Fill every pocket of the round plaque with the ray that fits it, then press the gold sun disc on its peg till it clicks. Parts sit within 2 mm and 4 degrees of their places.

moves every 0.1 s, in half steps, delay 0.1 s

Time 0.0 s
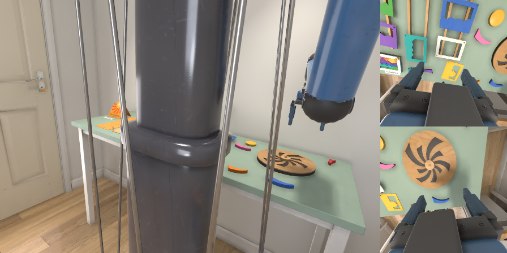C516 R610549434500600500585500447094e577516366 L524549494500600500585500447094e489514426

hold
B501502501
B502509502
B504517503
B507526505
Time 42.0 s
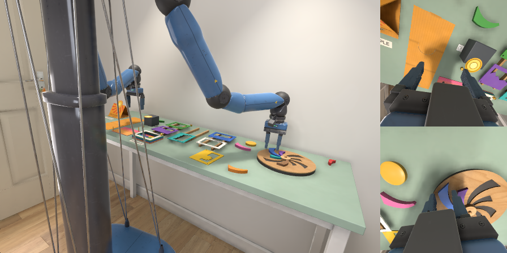C516 R602588477500600500590500456040e527527448 L414571572500600500593499462094e391536500

R500486500
hold
hold
hold
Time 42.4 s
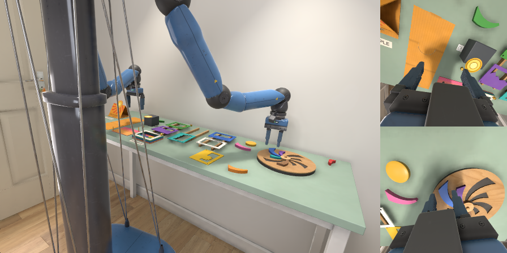C516 R602585477500600500590500456040e527527448 L414571572500600500593499462094e391536500

L518492524500486500460
L538486552502472501460
L561490574502458501460
L574498584500446500500
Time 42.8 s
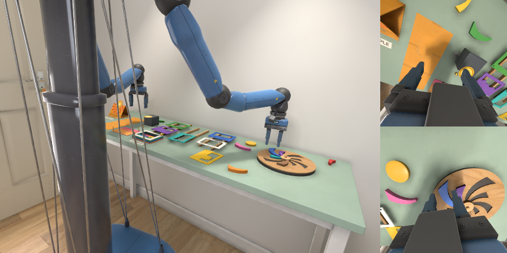C516 R601585477500600500590500456040e527527448 L419569580500600500597500476094e393533505

L582498580500434500460
L583502568503426499460
L569530540503432499500
L550558516503440499500
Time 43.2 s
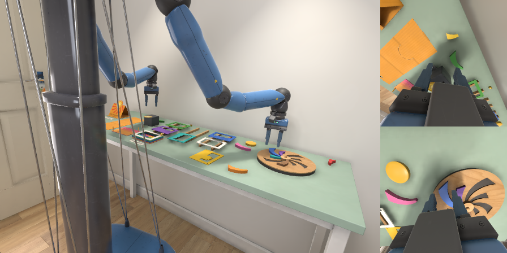C516 R602585477500600500590500456040e527527448 L437570596500600500597500526054e404522522

L533568502503454499500
L522564496501468498500
L511552497501480498500
L504538499503490499500
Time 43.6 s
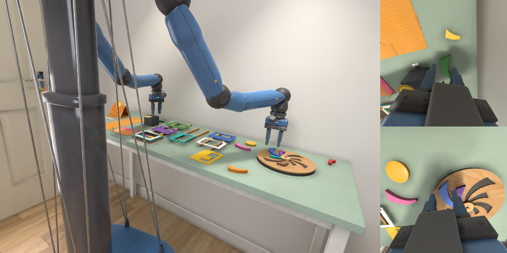C516 R602585477500600500590500456040e527527448 L444584596500600499584500555037e409518525

L501522498500496500500
hold
hold
hold
L500516500502498501500
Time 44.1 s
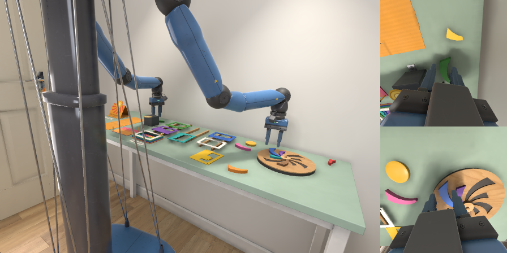C516 R602585477500600500590500456040e527527448 L444588596500600500582500557037e409518525

L499532502502494501500
L497532501
L497520501
L500508500
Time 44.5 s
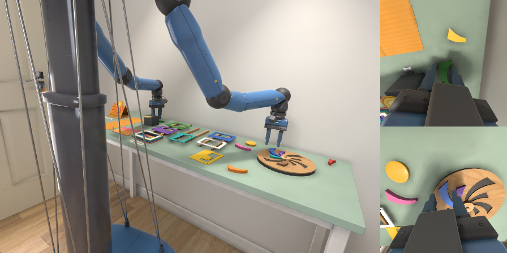C516 R602585477500600500590500456040e527527448 L444593596500600500580500560037e410517526

hold
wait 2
L500500500500500500483
hold
hold
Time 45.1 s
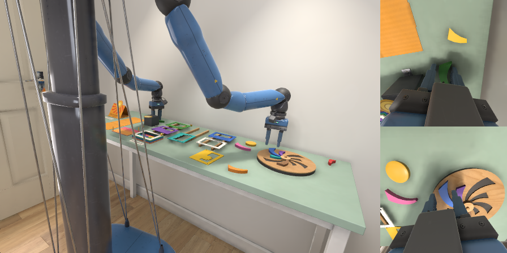C516 R602585477500600500590500456040e527527448 L444594596500600500580500560037e410516527

hold
hold
hold
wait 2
R487496515502500501490 L500486500
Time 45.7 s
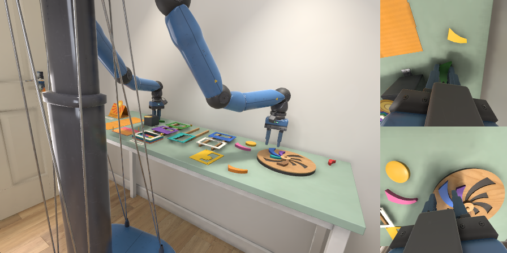C516 R602585477500600500590500456040e527527448 L444594596500600500580500560023e410516527

R471492531 L503468499
R456492547500500500500 L510454495
R445496562 L521446488
R435496574 L546442475498500499500
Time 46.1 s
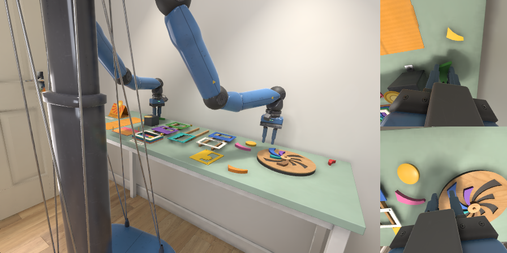C516 R596584483500600500590500456030e524528450 L445588596500600501580500560023e410518525

R429492580 L569444459
R431494575 L580454437
R442494566 L581468414
R455494551 L564484388
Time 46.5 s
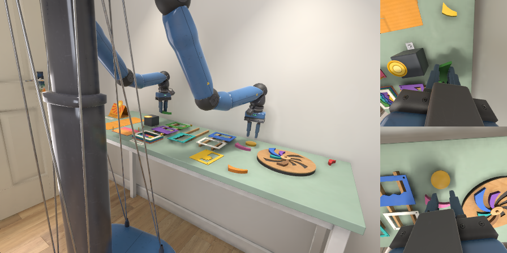C516 R581582500500600500590500456030e516531454 L458576587500600500580500559023e415519520

R466496534 L544492373
R479498519 L519488372
R491498510 L504478382
R496498505 L494478406
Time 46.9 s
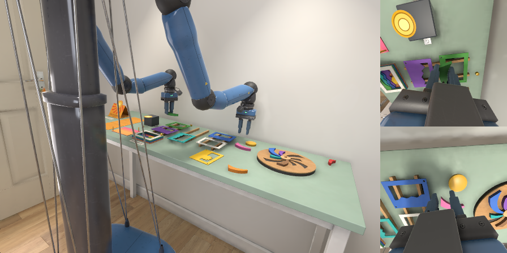C516 R574582509500600500590500456030e513531457 L469573561500600501580500559023e414528504

L491482434
L493488462
L495494482
hold
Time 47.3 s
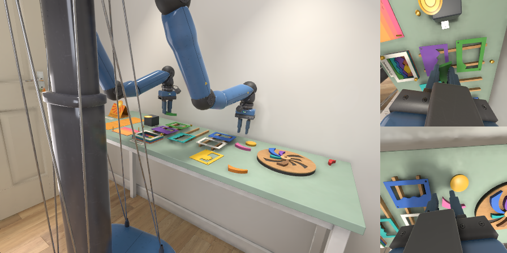C516 R573582509500600500590500456030e513531457 L467569545500600500580500559023e409533495

hold
L500498500
hold
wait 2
B501503504
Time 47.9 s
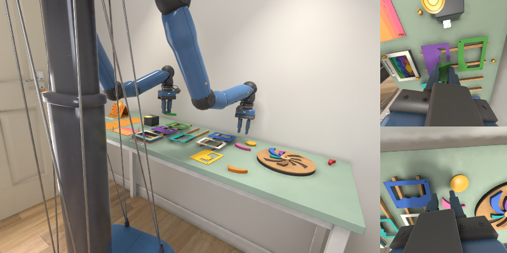C516 R574582509500600500590500456030e513531457 L467569544500600500581500559023e409533494

B503513514
B505526528
B507540542
B508550554
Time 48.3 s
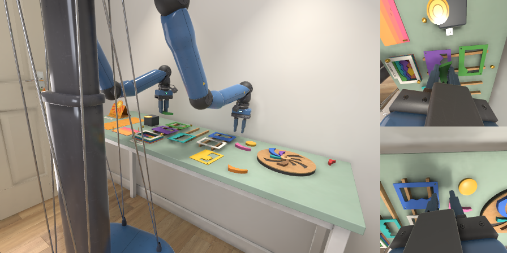C516 R567582518499600501592501460030e508531464 L459568548499600500578501563023e402533497

B509557561
B509560564
B509558563
B508553558
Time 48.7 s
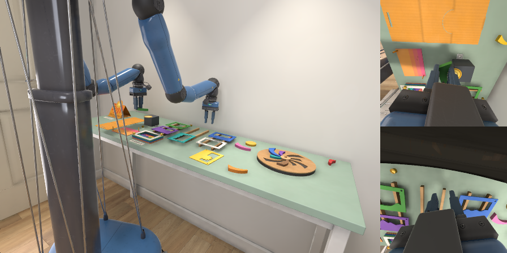C516 R526582556500600500597500477030e479531491 L414569566500600499565501576023e369533504

L506498495502500501500 B507545551
L505498497 B506535540
B504523526
B502510511
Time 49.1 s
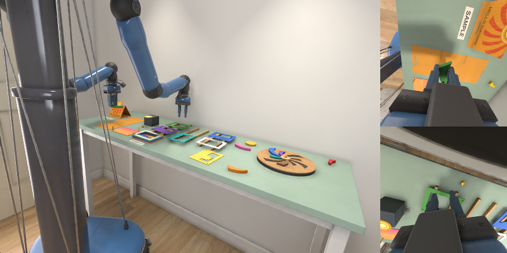C516 R487581580500600500600500493030e451531509 L375569573501600500553500585023e340534504

hold
hold
hold
hold
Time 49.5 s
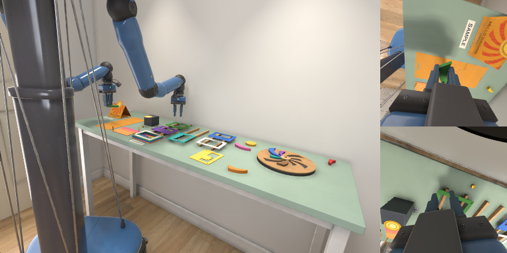C516 R483582582500600500600500495030e447531511 L371569573500600500551500586023e337534504

hold
hold
hold
hold
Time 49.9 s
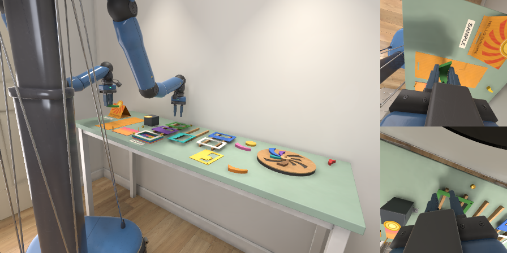C516 R482582582500600500600500495030e447531511 L370569573500600500551500586023e337534504

hold
R482502509500514500500
R459504523500530500500
R437506535500544500500
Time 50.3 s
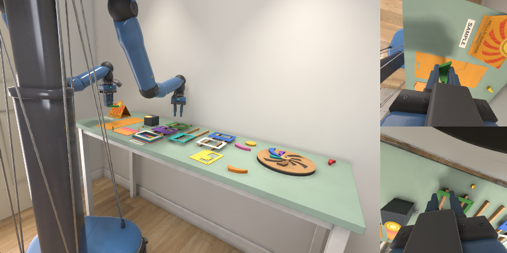C516 R481582583500600500600500491030e447531511 L371569573500600500551500586023e337534504

R422508543500558500500
R408506553500570500500
R400504559500578500500
R393500561500582500500
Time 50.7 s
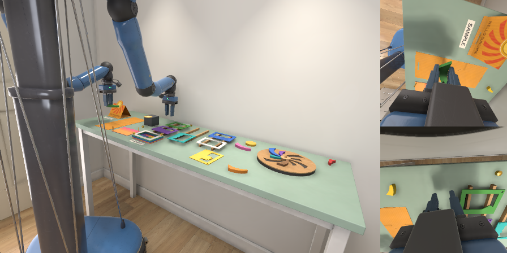C516 R465584593500600500587500451030e442529516 L371569573500600500551500586023e337534504

R393498561502582501500
R404498554502574501500
R416500547501564503500
R437506535501550503500
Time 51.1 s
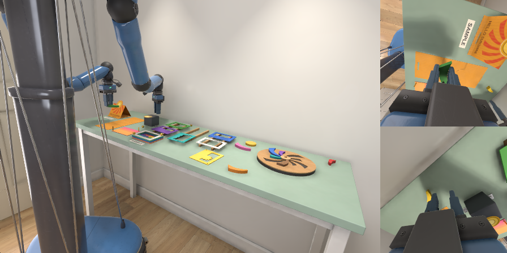C516 R440584607501600500539500408030e432522529 L371569573500600500551500586023e337534504

R457514524500536500500
R475518513500522500500
R487516508502510501500
R495510503
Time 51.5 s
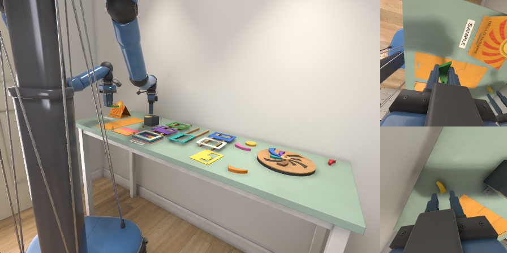C516 R432587612500600500516499401030e430519533 L371569573500600500551500586023e337534504

R500502500
hold
hold
R501516498
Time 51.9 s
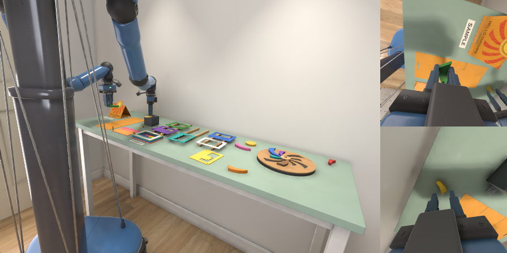C516 R431588612500600500515500401030e430519533 L371569573500600500551500586023e337534504

R501532498
R501530498
R502520501
R500510500
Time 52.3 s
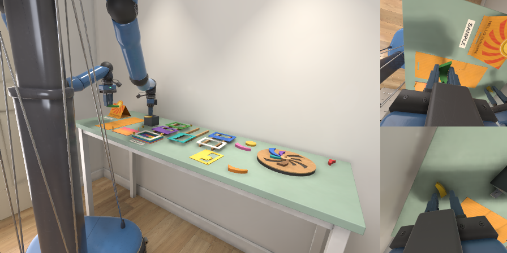C516 R431593612500600500515500401030e430518534 L371569573500600500551500586023e337534504

hold
hold
hold
hold
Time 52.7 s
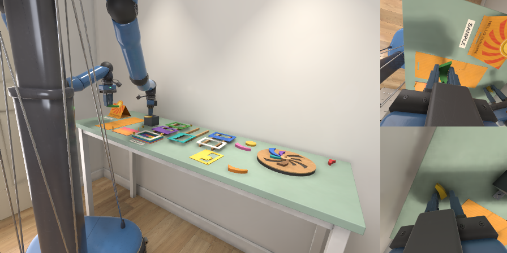C516 R431594612500600500515500401030e430518534 L371569573500600500551500586023e337534504

hold
R501500498499500502483
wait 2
R500498500
hold
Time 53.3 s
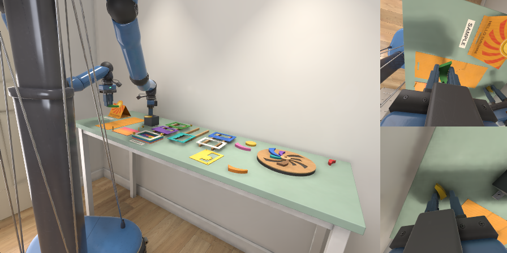C516 R431594612499600500515500401026e430518534 L371569573500600500551500586023e337534504

hold
R500500500
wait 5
R498498499
hold
hold
R500500500
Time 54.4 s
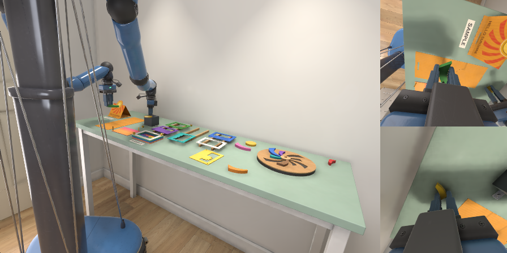C516 R431594612499600500515500401016e430518534 L371569573500600500551500586023e337534504

hold
R500490500 L506500495
R500476500 L518500491
R505466497500498500500 L530498484
R514458494498494499500 L539498477
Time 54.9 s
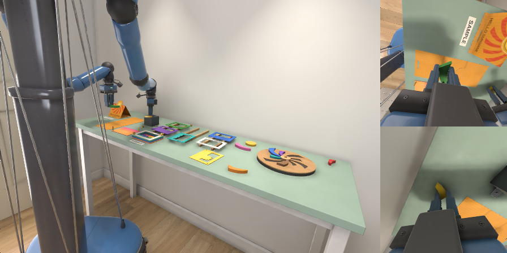C516 R431591612499600500516500401016e430518533 L373569572500600500551500586023e338534504

R537458489498486499500 L544498474
R567462479500474500500 L544498474
R591474464500464500500 L539498477
R603488451500456500500 L531500482
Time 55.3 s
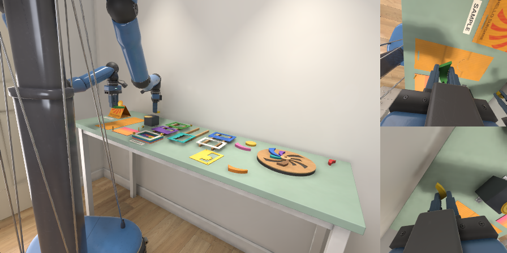C516 R442582609499600500530500405016e433521530 L382569566500600500551500586023e340534502

R606498435500454500500 L520500490
R600502422500454500500 L511500493
R588502406501452498500
R578500392499452497500
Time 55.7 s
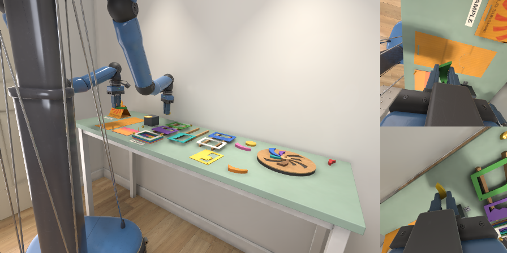C516 R464582593499600500561501421016e441528518 L387569564500600500551500586023e342533501

R565500380499452497500
R551500371498452499500 L500498500
R534498370498454499500
R521494379500460500500
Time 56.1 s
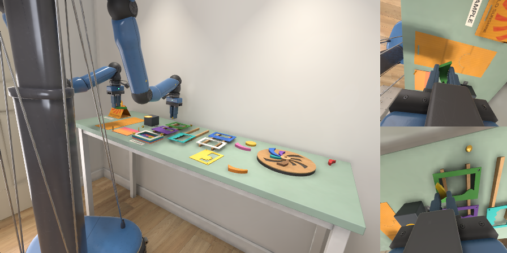C516 R477582566499600500585501448016e441536499 L386569564500600500551500586023e342533501

R510492401498468499500
R502492427498476499500
R498496453498484499500
R499498477500492500500
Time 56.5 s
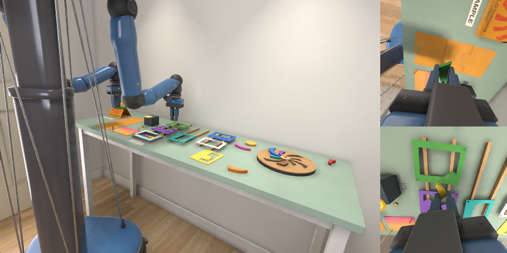C516 R479580546500600500595500468016e435540483 L386569564500600500551500586023e342533501

R501498490500496500500
hold
hold
hold
hold
